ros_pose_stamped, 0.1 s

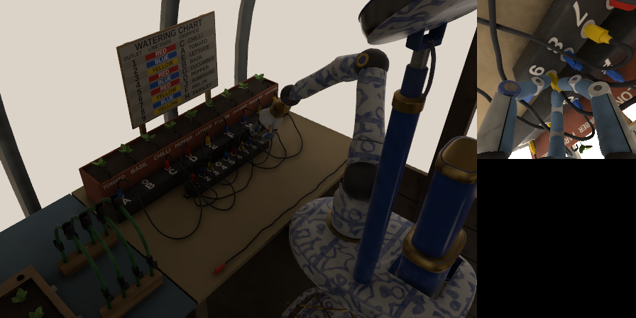R 594 -174 66, 53 8 -84, 83 15 54, 11, tips 0 -17 146, 10 6 143, -9 7 142. Base. Camera -322 887 1037, 55 -57 -62, -73 -69 -1
pose: {position: {x: 0.5939, y: -0.1737, z: 0.0660}, orientation: {x: 0.618, y: 0.735, z: 0.212, w: 0.183}}
gripper: {position: 0.0108}
thumb: {thumb_x: 0.0000, thumb_y: -0.0174, thumb_z: 0.1463}
index: {index_x: 0.0098, index_y: 0.0056, index_z: 0.1428}
middle: {middle_x: -0.0093, middle_y: 0.0068, middle_z: 0.1420}
base: {forward: 0.0000, left: 0.0000, turn_left: 0.000}

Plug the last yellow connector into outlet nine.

pose: {position: {x: 0.5950, y: -0.1731, z: 0.0657}, orientation: {x: 0.620, y: 0.736, z: 0.208, w: 0.177}}
gripper: {position: 0.0000}
thumb: {thumb_x: 0.0000, thumb_y: -0.0167, thumb_z: 0.1457}
index: {index_x: 0.0016, index_y: 0.0017, index_z: 0.1396}
middle: {middle_x: -0.0025, middle_y: 0.0022, middle_z: 0.1399}
